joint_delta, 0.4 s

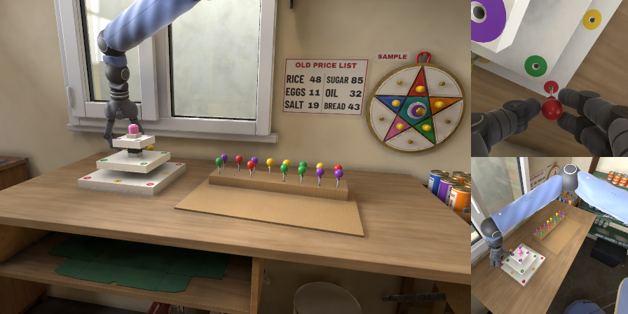R joints 100 9 -114 82 -62 4 52, 883 101 938, 18 9 -98, -39 92 1, 19, tips 0 -22 176, 15 19 178, -15 20 177. Torso joints 741. Base. Camera -104 -498 1196, 95 17 -26, 19 -98 2

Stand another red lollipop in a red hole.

R512504508506489508502503t500498501i500503500m500502500
